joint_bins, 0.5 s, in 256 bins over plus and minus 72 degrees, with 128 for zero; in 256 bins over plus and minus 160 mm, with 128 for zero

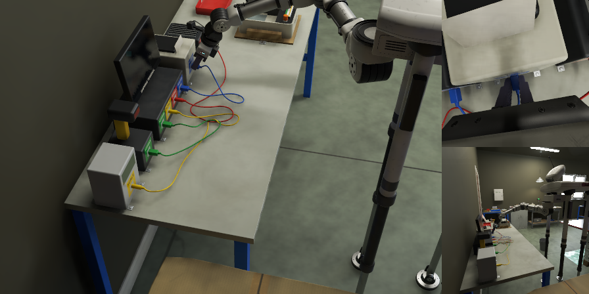R joints 63 98 -108 88 88 -48 25, 863 -199 53, 44 2 -90, 5 -100 0, 16. Torso joints 686. Base. Camera 203 1445 1314, 24 -68 -69, -95 -31 -2

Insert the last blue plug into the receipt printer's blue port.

129 129 129 130 129 127 128 74 128 128 128 128
